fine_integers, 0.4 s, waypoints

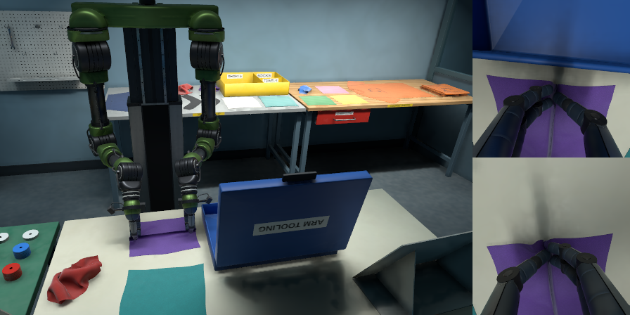R 445 -102 18, -1 0 -100, -100 -1 1, 0, tips 0 -9 146, 12 3 147, -12 4 148. L 440 103 18, -1 0 -100, 100 1 -1, 0, tips 0 11 146, 12 -6 148, -12 -4 148. Base. Camera 1541 12 864, -87 21 -44, 22 98 3
44500,-10199,1808,22309,-22059,-60,0,0,-949,14619,1151,320,14748,-1152,405,14756,44028,10257,1835,-22060,-22296,126,0,0,1130,14637,1151,-568,14779,-1152,-367,14787,0,0,0

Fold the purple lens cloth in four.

44513,-10267,1487,22276,-22157,-20,0,0,2251,12519,1152,-2280,13148,-1151,-2060,13269,44117,10281,1568,-22099,-22334,0,31,0,-2150,12583,1151,1968,13302,-1152,2295,13240,5,-3,1
